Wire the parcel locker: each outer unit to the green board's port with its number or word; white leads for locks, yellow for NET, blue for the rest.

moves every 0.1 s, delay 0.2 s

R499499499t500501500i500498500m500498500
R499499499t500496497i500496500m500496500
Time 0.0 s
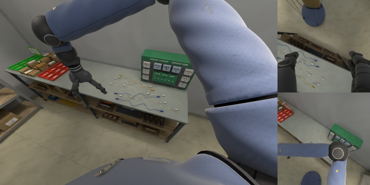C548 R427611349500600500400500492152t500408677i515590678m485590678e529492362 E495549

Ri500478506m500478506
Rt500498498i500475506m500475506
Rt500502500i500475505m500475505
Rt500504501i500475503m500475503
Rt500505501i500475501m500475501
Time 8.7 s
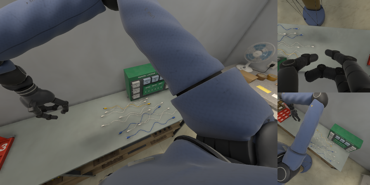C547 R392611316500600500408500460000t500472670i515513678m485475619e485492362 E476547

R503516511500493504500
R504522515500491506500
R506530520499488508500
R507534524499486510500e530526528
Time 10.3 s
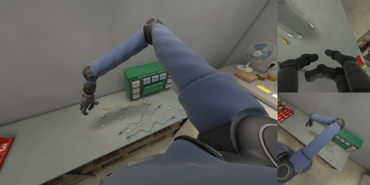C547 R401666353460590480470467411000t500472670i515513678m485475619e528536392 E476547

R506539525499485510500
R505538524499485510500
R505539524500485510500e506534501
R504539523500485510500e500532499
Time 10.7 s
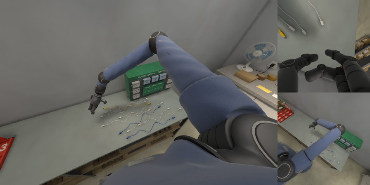C547 R403682364454583469496463407000t500472670i515513678m485475619e535551394 E476547

R505541521500486510500e496533498
R504541518500488508500
R503538514500492506500
R502532511500495504500e497533494
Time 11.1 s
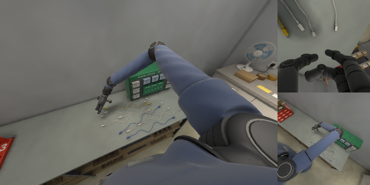C547 R405697372451577459518463409000t500472670i515513678m485475619e535560393 E476547

R502524506501497503500e500530495
R501515502501499501500e501522496
R500508500
R499501500
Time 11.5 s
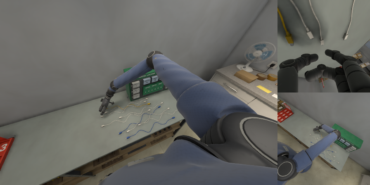C547 R406711376450574455527464411000t500472670i515513678m485475619e533575391 E476547

hold
hold
hold
hold
hold
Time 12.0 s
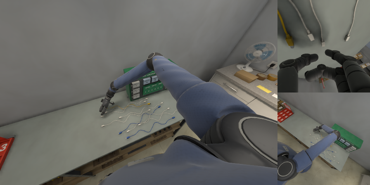C547 R406712376450574456527464410000t500472670i515513678m485475619e533576391 E476547

R499498499
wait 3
R501502497
R502506494499500500500
R504510491498500499500
R505513490
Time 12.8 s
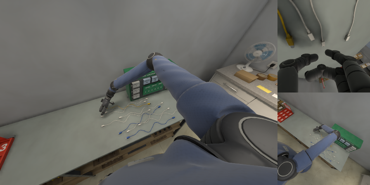C547 R406712376450574456527464410000t500472670i515513678m485475619e533576391 E476547

R504514491499499499500
R502514493
R500512496
R500510498
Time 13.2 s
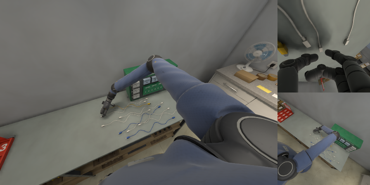C547 R407718373451574454527462411000t500472670i515513678m485475619e533580390 E476547

R500506499
R500503498
hold
R499500499t500500499
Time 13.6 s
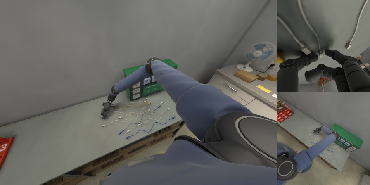C547 R408723372451574453527462412000t500472670i515513678m485475619e532584389 E476547

Rt500502497
Rt500500497
Rt500508497i500495498
Rt500507501i500483492
Rt500505502i500483491
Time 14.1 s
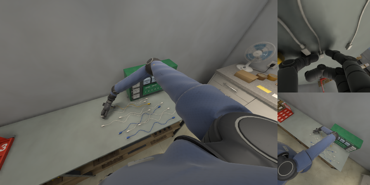C547 R408723372451574453527462412000t500474667i515513678m485475619e531584389 E476547

hold
Rt500503500i500490495
Rt500506497
Rt500508495
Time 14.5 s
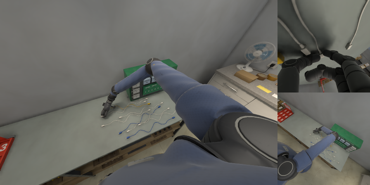C547 R408723372451574453527462412000t500478668i515505674m485475619e531584389 E476547

hold
Rt500507495
Rt500508495
Rt500508495
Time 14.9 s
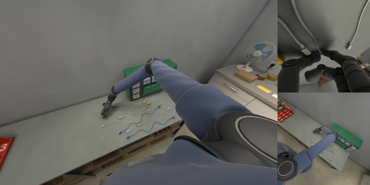C547 R408723372451574453527462412000t500480667i515506674m485475619e531584389 E476547

hold
hold
Rt500485504i500511505
Rt500480504i500517507
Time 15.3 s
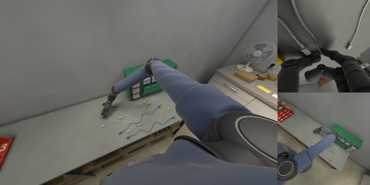C547 R408723372451574453527462412000t500480666i515506675m485475619e531584389 E476547

Rt500479503i500520507
Rt500493501i500516505
Rt500502499i500498499
Rt500511497i500490497
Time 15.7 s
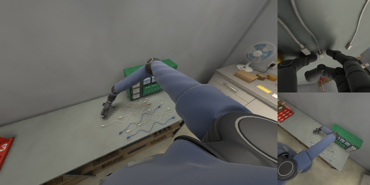C547 R408722372451574453527462412010t500466668i515522681m485475619e531584389 E476547

Ri500488496
hold
Rt500503499i500492497
Ri500490496
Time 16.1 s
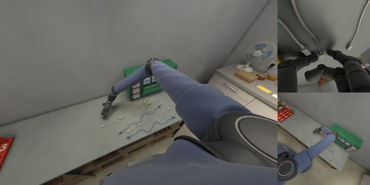C547 R408723372451574453527462412000t500475665i515517679m485475619e531584389 E476547

Ri500489496
Ri500490497
R500499499i500495499
R500495499i500500501
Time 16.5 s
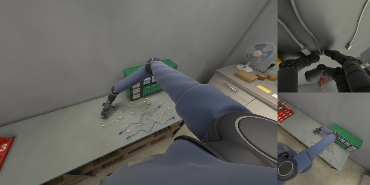C547 R408723372451574453527462412000t500477665i515509676m485475619e531584389 E476547

R500489499501500501500i500506503
R502482500502500501500i500507503
R505477502502500501500
R507480504i500502500
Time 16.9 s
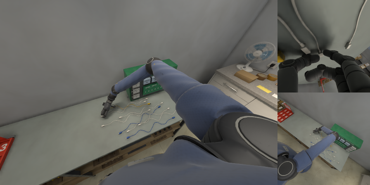C547 R408721372451574454527462411000t500477665i515508677m485475619e533582390 E476547

R507487504
R504493501500500500500
hold
hold
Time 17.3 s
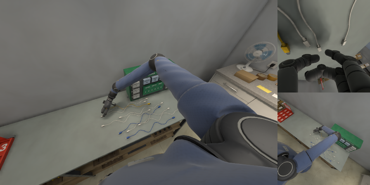C547 R410713374450574455527464411000t500477665i515513678m485475619e538577392 E476547

hold
Rt500499501
Rt500497503
Rt500496504
hold
Rt500498502
hold
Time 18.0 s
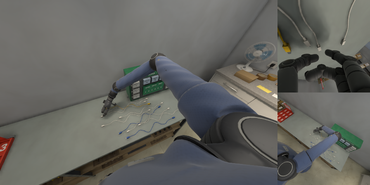C547 R411713374450574455527464411000t500472669i515513678m485475619e538577392 E476547

Rt500499501
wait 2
R497502498e492502499
R494507496
R492512494500499500500
R492515494
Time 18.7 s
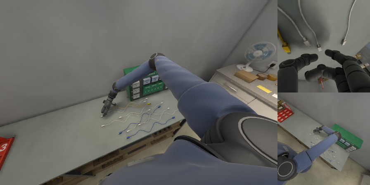C547 R410714374450574455527464411000t500471670i515513678m485475619e537576392 E476547

R494515496
R498513498
R500509498
R500504499
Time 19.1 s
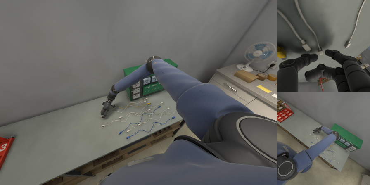C547 R408720373451574454528464411000t500471670i515513678m485475619e533581390 E476547

hold
hold
Rt500508500i500495499
Ri500482491
Ri500479490
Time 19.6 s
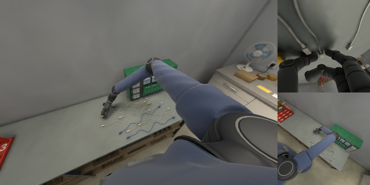C547 R408722373450574454528464411000t500472670i515513678m485475619e532583389 E476547

hold
Rt500505496
Rt500504496
hold
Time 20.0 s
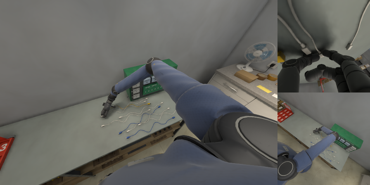C547 R408722373451574454528464411000t500476670i515503674m485475619e532583389 E476547

Rt500506496
Rt500508495
Rt500511495
hold
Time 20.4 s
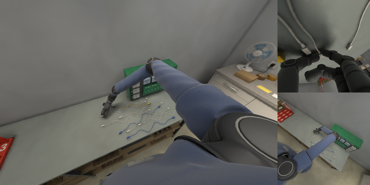C547 R408722373451574454528464411000t500477668i515503674m485475619e532583389 E476547

hold
R502495499
R504488500
R507477501
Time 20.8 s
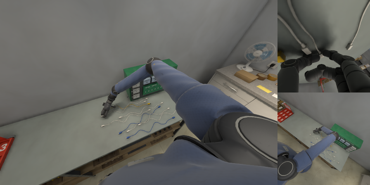C547 R408722373451574454528464411000t500478668i515503674m485475619e532583389 E476547

R510468502
R514459503e519469508
R515454504500499500500
R516452504
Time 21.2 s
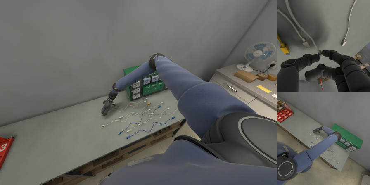C547 R411712373450574455528464411000t500478668i515503674m485475619e538577391 E476547

R516452503
R516451504
R517452505e522466503
R518452505
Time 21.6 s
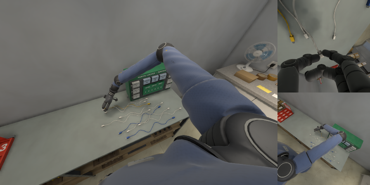C547 R419690376450574455528465411000t500478668i515503674m485475619e551559395 E476547

R518452504
R519452504499500499500
R519453504499501499500
R520453505499502499500e527472496
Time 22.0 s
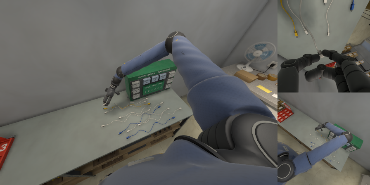C547 R426672378450574455528465411000t500478668i515503674m485475619e559548395 E476547

R520454505498502499500e526473495
R521454505498502499500e529474494
R522454505498503499500e529475492
R523454505499504498500e532476491
